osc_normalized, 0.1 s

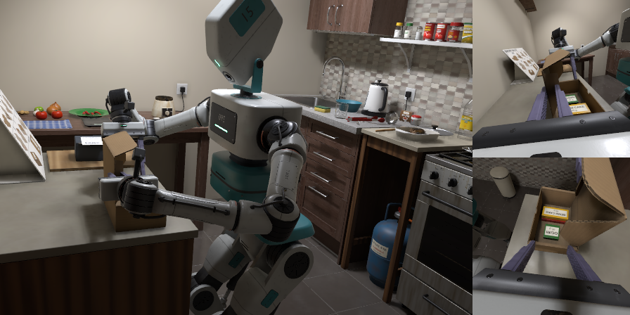R 431 -47 933, 0 59 -81, 100 0 0, 83. L 499 150 994, 1 -99 -17, -100 -1 0, 20. Base. Camera 697 1237 1385, -43 -86 -28, -90 42 9

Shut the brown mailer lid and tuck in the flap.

[0.000, 0.000, 0.000, 0.000, 0.000, 0.000, -0.31, 0.002, 0.000, -0.001, 0.004, 0.003, -0.002, 0.84, 0.000, 0.000, 0.000]
